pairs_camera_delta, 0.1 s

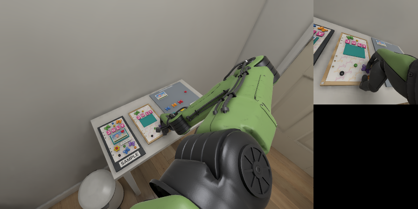R 31 131 716, -13 68 72, -17 -73 66, 12, tips 18 27 107, 18 66 108, 6 43 74, -10 40 65. Base. Head -51 48. Camera 630, 0 -67 -75

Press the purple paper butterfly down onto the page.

position x=+1 y=+2 z=+0 rotation rx=-0.1 ry=+0.0 rz=+0.0 grip=+1 thumb thumb_x=+0 thumb_y=+1 thumb_z=+1 index index_x=+0 index_y=+0 index_z=+0 middle middle_x=+0 middle_y=+0 middle_z=+1 ring ring_x=+0 ring_y=+0 ring_z=+1 | base forward=+0 left=+0 turn_left=+0.0 | head pan=+0.1 tilt=+0.0
